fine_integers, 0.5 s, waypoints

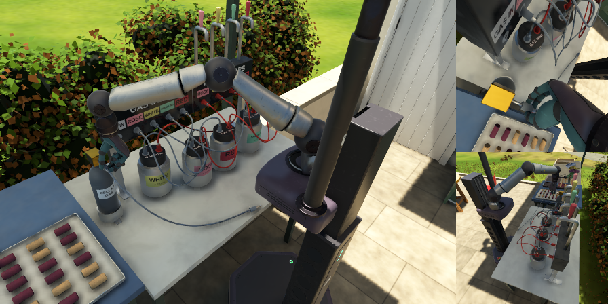R 516 491 304, 7 58 -81, -13 -80 -59, 11, tips 15 34 124, 24 60 125, 6 59 125, -10 43 56, -22 41 51. Base. Camera -287 766 993, 53 -57 -62, -70 -71 5
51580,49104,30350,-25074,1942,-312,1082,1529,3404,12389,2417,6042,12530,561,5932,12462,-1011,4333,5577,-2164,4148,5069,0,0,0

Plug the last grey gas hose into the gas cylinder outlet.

52300,49012,30478,-25085,1738,-306,0,1832,5105,11789,2205,4945,12147,569,5146,12082,-1017,4304,5568,-2121,4148,5067,8,-3,5
